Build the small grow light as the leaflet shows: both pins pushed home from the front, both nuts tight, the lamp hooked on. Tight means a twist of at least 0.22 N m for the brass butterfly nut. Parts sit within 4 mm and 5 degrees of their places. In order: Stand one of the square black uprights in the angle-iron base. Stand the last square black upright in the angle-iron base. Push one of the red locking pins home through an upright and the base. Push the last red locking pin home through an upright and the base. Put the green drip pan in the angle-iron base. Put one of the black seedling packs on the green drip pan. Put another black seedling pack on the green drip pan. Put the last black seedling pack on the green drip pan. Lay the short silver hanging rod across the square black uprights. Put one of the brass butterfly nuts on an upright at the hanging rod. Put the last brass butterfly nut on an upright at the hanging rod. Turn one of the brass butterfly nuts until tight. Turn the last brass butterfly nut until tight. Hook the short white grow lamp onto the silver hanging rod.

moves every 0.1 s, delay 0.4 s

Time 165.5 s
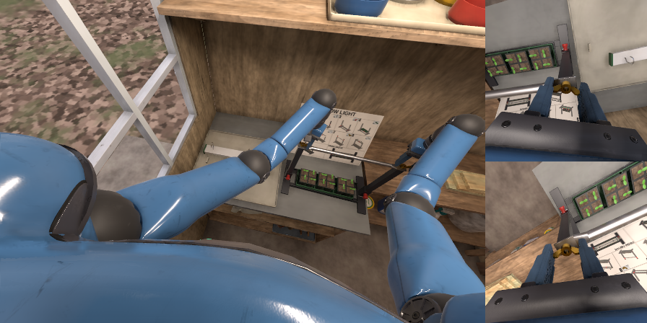C560 R660659335500600500416500554041e606616278 L565659362500600500418500558041e507611308

R500500499500552500500 L500500500500552500500
R500500499500552500500 L500500500500552500500
R500500499500552500500 L500500500500552500500
R500500499500551500500 L500500500500551500500
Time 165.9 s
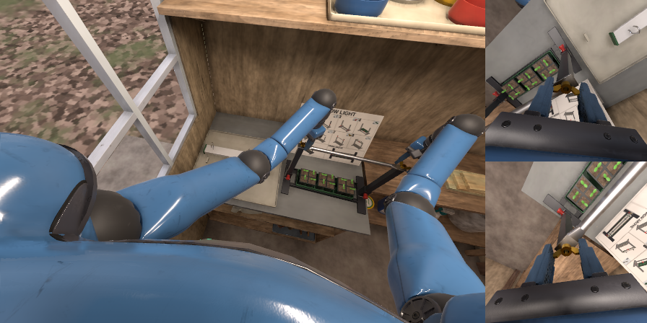C560 R660659335500600500453500589041e606616279 L565659362500600500458500591041e507611308

R500500499500551501500 L500500500500551500500
R500500499500552501500 L500500500500551500500
R500500499499552500500 L500500499500552500500
R499500499499551500500 L500500499500552500500
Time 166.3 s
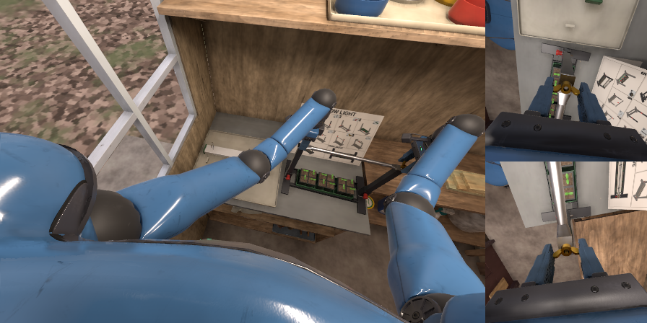C560 R660659335500600500531500595041e606616278 L565659362500600500535500593041e507611308

R499500500500551500500 L500500500500551500500
R499500500500552500500 L499500500500551500500
R500500500500552501500 L499500500500551500500
R500500500500548500500 L500500500500548500500
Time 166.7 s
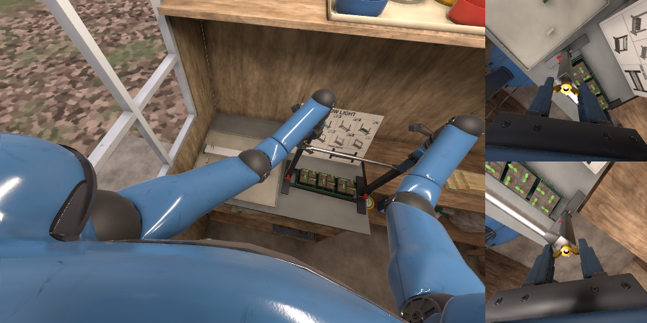C560 R660659335500600500589500545041e606616278 L565659362500600500591500541041e507611308

R499500500500529500500 L500500500500530500500
R499500500500510500500 L500500500500510500500
hold
hold
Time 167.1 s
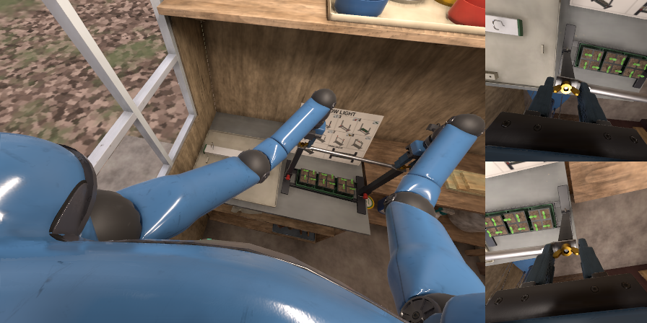C560 R660659335500600500595500468041e606616279 L564659362500600500593500464041e507611308

R500500500500500500514 L500500499500500500515
R500500500500500500511 L500500499500500500511
hold
hold
